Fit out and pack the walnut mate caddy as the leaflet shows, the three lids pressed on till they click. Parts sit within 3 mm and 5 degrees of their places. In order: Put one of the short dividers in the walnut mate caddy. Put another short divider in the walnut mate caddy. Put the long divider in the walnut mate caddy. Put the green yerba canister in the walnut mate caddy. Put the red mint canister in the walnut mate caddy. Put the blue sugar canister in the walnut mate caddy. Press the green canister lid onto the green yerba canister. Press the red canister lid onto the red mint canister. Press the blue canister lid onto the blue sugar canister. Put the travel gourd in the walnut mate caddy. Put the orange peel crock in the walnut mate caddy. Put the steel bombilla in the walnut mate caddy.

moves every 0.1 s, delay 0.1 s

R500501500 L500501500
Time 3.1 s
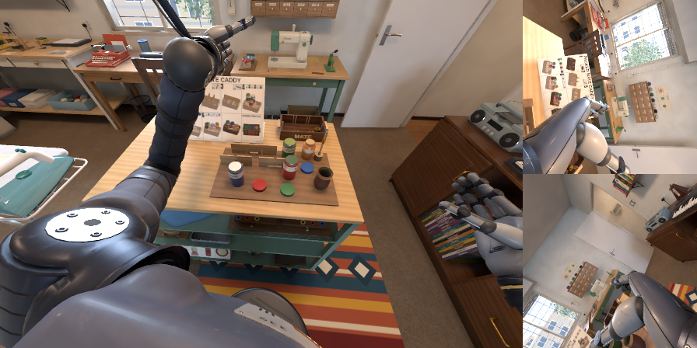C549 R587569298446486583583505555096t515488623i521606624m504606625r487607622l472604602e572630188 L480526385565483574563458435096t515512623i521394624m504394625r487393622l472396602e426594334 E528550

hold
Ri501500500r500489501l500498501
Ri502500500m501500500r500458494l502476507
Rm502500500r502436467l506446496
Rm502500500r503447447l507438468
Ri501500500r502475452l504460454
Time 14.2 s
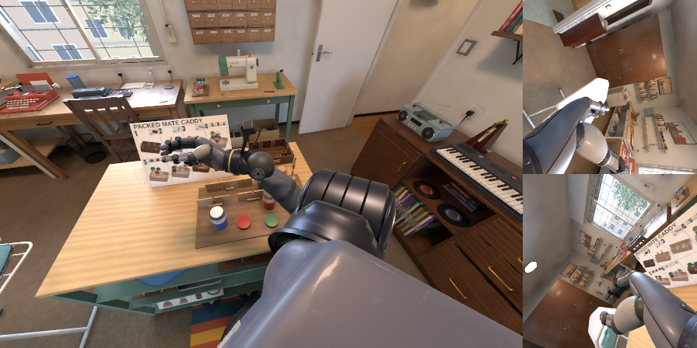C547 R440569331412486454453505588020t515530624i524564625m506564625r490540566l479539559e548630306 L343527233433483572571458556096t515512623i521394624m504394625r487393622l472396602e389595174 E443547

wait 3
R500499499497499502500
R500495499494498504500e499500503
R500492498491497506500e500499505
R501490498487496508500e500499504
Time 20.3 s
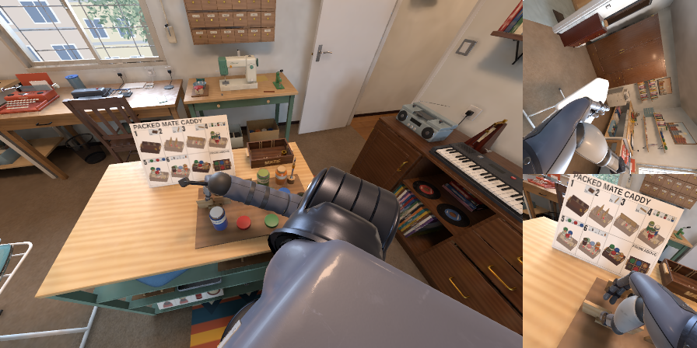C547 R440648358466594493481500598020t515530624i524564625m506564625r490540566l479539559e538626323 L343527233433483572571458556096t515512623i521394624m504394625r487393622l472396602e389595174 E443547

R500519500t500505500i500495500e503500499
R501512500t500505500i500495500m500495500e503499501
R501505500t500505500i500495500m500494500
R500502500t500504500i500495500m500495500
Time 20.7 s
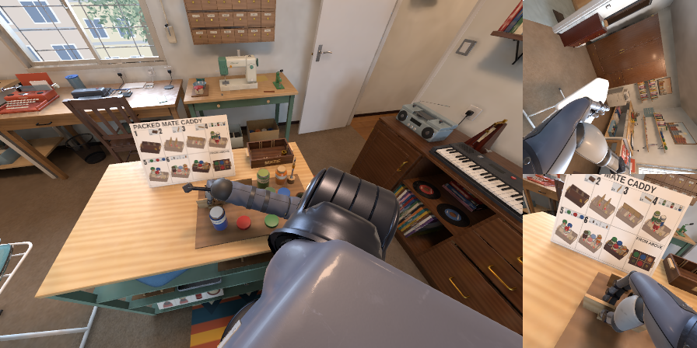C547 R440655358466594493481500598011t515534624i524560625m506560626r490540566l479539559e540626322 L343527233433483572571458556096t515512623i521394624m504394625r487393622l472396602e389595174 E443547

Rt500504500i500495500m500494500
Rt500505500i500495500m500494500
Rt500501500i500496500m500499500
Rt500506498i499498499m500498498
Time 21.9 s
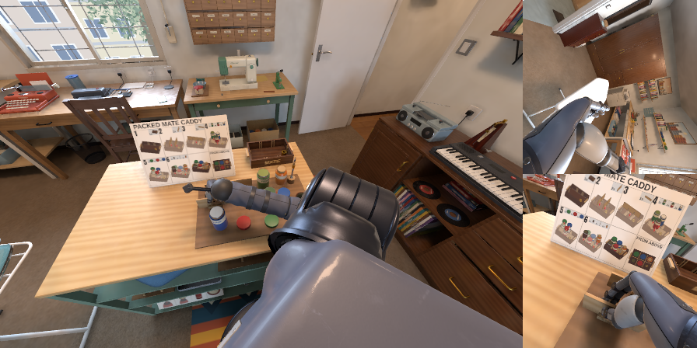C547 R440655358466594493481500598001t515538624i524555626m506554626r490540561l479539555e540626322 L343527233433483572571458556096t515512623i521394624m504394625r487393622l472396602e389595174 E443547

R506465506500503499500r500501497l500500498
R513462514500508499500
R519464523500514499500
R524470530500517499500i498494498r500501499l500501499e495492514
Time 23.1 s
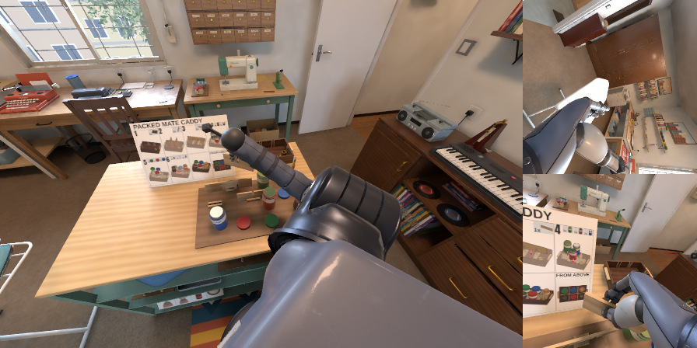C547 R466625391471595511537501593001t515538624i523555626m506554626r490542556l478541551e538618335 L343527233433483572571458556096t515512623i521394624m504394625r487393622l472396602e389595174 E443547

R531498538500518499500e497491511
R531500538500518498500e496490512
R531501538500518498500e495488513
R531502538499518499500e493488513
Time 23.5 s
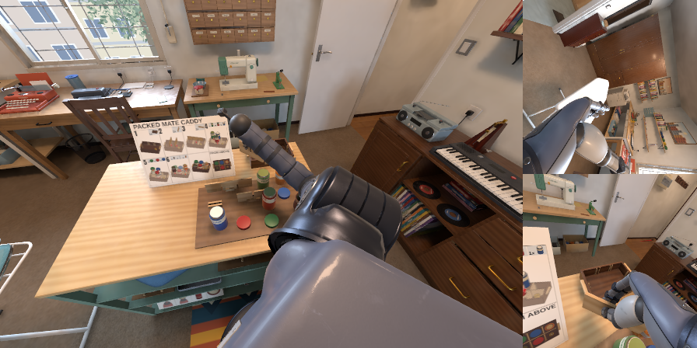C547 R482624410477596518563500577001t515538624i523555626m506554626r490543556l478541551e536614339 L343527233433483572571458556096t515512623i521394624m504394625r487393622l472396602e389595174 E443547

R530503538499518499500e491488514
R530505537500518499500e490487514
R529507537500518499500e489485514
R528508536500518499500
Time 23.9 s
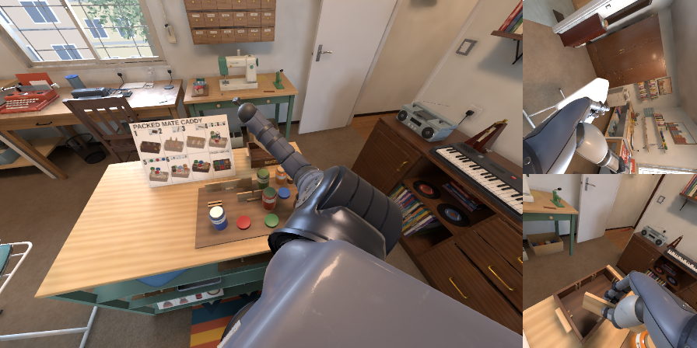C547 R496625427484596522582500557001t515538624i523555626m506554626r490543556l478541551e533609345 L343527233433483572571458556096t515512623i521394624m504394625r487393622l472396602e389595174 E443547

R528510535500518499500
R526513534500517499500
R523515531500516499500
R517517522500513500500
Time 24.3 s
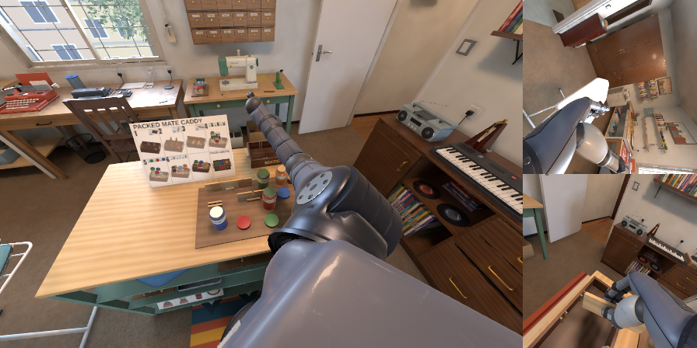C547 R508629443491597524594500533001t515538624i523555626m506554626r490543556l478541551e525601352 L343527233433483572571458556096t515512623i521394624m504394625r487393622l472396602e389595174 E443547

R511518514500509500500
R505518507
R501515502
R500509500
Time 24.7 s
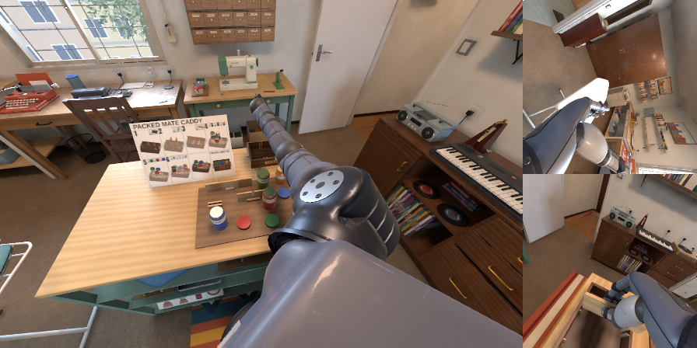C547 R514637450495597524598501519001t515538624i523555626m506554626r490543556l478541551e518594356 L343527233433483572571458556096t515512623i521394624m504394625r487393622l472396602e389595174 E443547

hold
hold
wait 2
R500502499500500499500
R500503499501500497500
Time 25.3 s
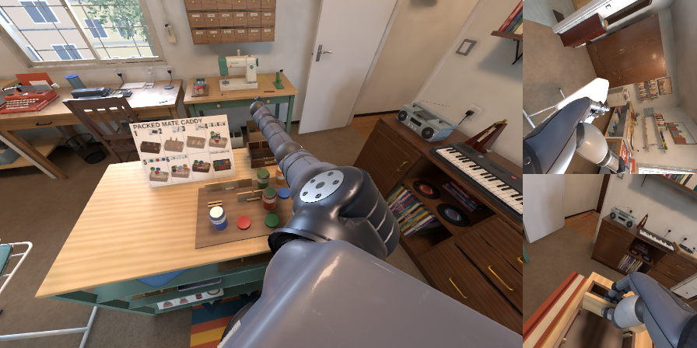C547 R514639450495597525598500520001t515538624i523555626m506554626r490543556l478541551e517594356 L343527233433483572571458556096t515512623i521394624m504394625r487393622l472396602e389595174 E443547

R500503500501500497500
R500503500501500497500
R500505500
R501507499500500498500
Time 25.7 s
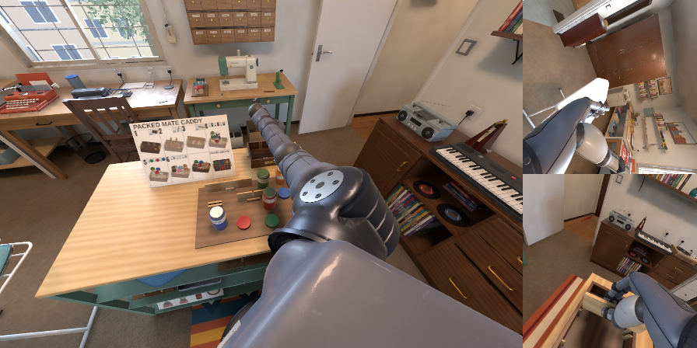C547 R514640450498597526598496520001t515538624i523555626m506554626r490543556l478541551e517595355 L343527233433483572571458556096t515512623i521394624m504394625r487393622l472396602e389595174 E443547

R501508500
R500508501
R499506502
R499503503
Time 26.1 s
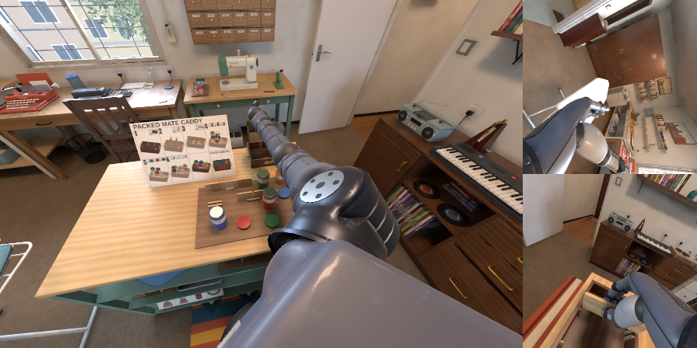C547 R515643450501597526598494520001t515538624i523555626m506554626r490543556l478541551e516595355 L343527233433483572571458556096t515512623i521394624m504394625r487393622l472396602e389595174 E443547

R499503502502500500500
R500505500503500500500
R501509498503500501500
R501512498503500501500
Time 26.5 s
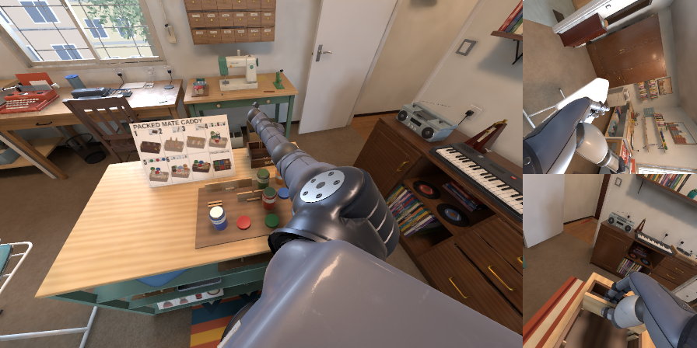C547 R514644450501596528598494519001t515538624i523555626m506554626r490543556l478541551e515595355 L343527233433483572571458556096t515512623i521394624m504394625r487393622l472396602e389595174 E443547

R501516497504500501500
R500519497504500501500
R500519498503500500500
R500517499
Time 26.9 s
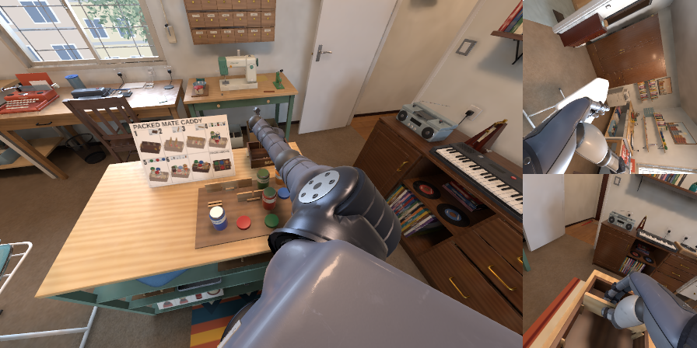C547 R514650449499594533598494519001t515538624i523555626m506554626r490543556l478541551e518600352 L343527233433483572571458556096t515512623i521394624m504394625r487393622l472396602e389595174 E443547

R500513500
R500508500
hold
hold
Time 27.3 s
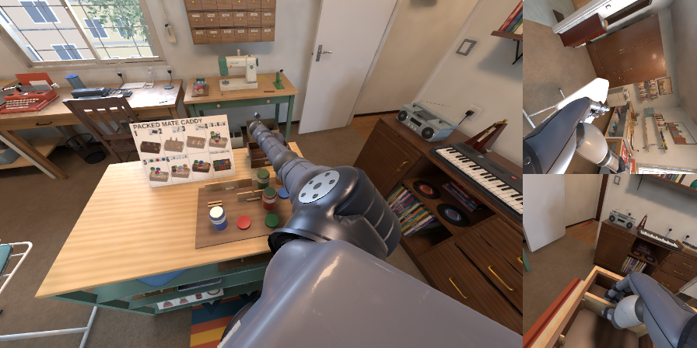C547 R515656449500594534598493519001t515538624i523555626m506554626r490543556l478541551e516600352 L343527233433483572571458556096t515512623i521394624m504394625r487393622l472396602e389595174 E443547

Rt501509497i499495498m500495498
Rt500503499i500498499m500498499
Rt500499500i500501500m500501500
Rt500498500i500502500m500502500
Rt500497500i500504500m500504500
Rt500496500i500505500m500504500
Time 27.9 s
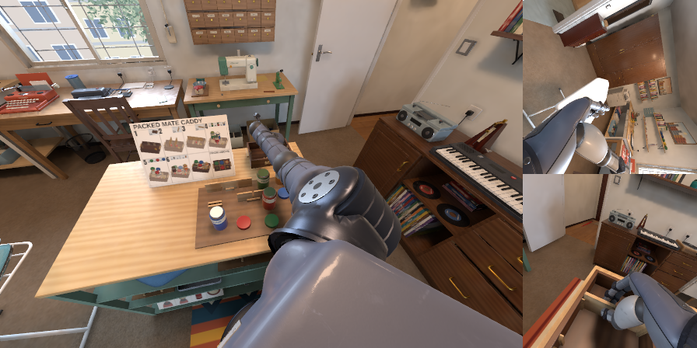C547 R515656449500594534598493519005t515536625i524556626m506556626r490543556l478541551e516600352 L343527233433483572571458556096t515512623i521394624m504394625r487393622l472396602e389595174 E443547

Rt500494500i500507500m500507500r500500503l500499504
Rt500496500r500499504l500499503
Ri500503500r500498507l501498506
Rr500499504l501499503
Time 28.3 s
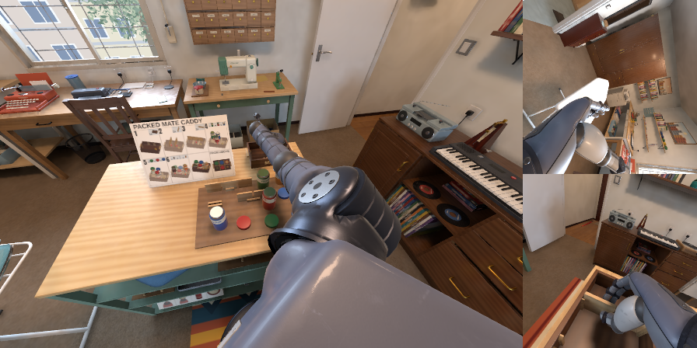C547 R515656449500594534598493519016t515531625i524563626m506562626r490542558l478541553e516600352 L343527233433483572571458556096t515512623i521394624m504394625r487393622l472396602e389595174 E443547

R500500500r500501504l500500503
R500494500r500500502l500500502
R500487500r500500502l501499502
R499481497500498500500l501499502
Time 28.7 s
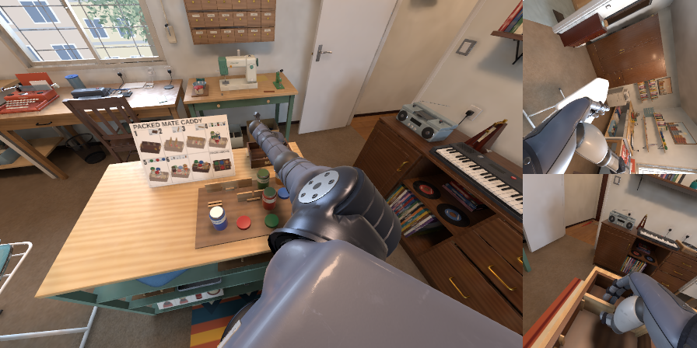C547 R515654449499594534598494519018t515530625i524563626m506563626r490541564l478540558e517601352 L343527233433483572571458556096t515512623i521394624m504394625r487393622l472396602e389595174 E443547

R497478493500495500500t500499500i500501500m500501500r500500502
R495478485500490500500r500499501
R492481477500485501500r500499501e540517484
R490484470500482501500r500499501
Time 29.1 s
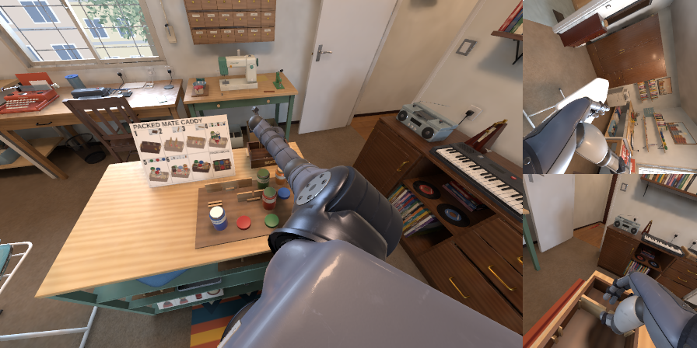C547 R513644444496594534595494530020t515530625i524564626m506564626r490541565l479539559e525605349 L343527233433483572571458556096t515512623i521394624m504394625r487393622l472396602e389595174 E443547

R488486467499481501500
R487487466499481501500
R486489465499481501500
R487491465499481501500e530504483
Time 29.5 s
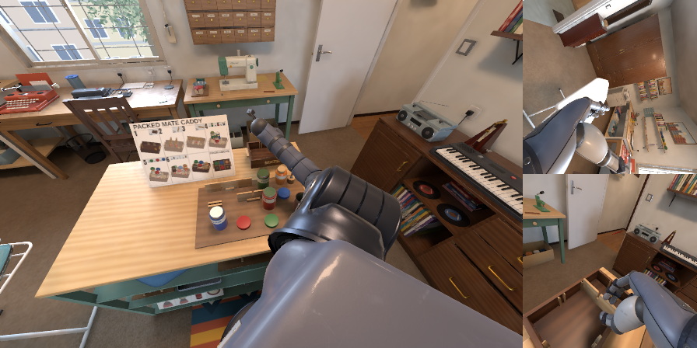C547 R507637430485594531583495555020t515530625i524564626m506564626r490540566l479539559e542611340 L343527233433483572571458556096t515512623i521394624m504394625r487393622l472396602e389595174 E443547

R487493465499481501500e528502484
R486494464499481501500e525501484
R486495464499481501500e522501484
R486496464499481500500e520500485
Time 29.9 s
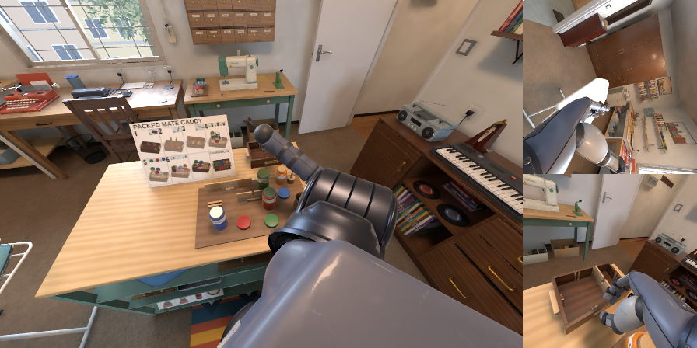C547 R501634415477594526567496575020t515530625i524564626m506564626r490540566l479539559e554613332 L343527233433483572571458556096t515512623i521394624m504394625r487393622l472396602e389595174 E443547

R485497464499481500500e519499486
R485498464499482501500e518499486
R486500465499482501500
R487502465498481501500
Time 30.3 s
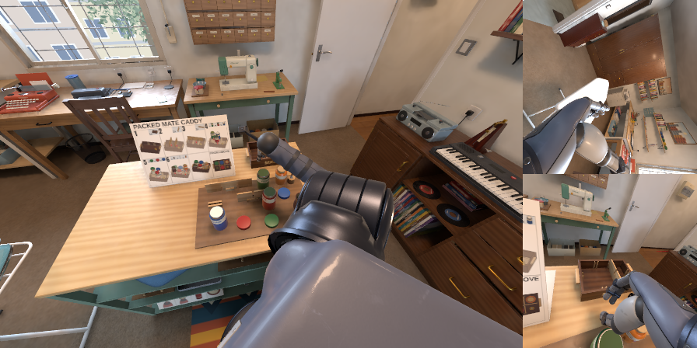C547 R494632397470594516540497592020t515530625i524564626m506564626r490540566l479539559e563613325 L343527233433483572571458556096t515512623i521394624m504394625r487393622l472396602e389595174 E443547

R486502466499481501500
R486504466499481500500
R486507466499481500500e515493491
R487511468499481500500
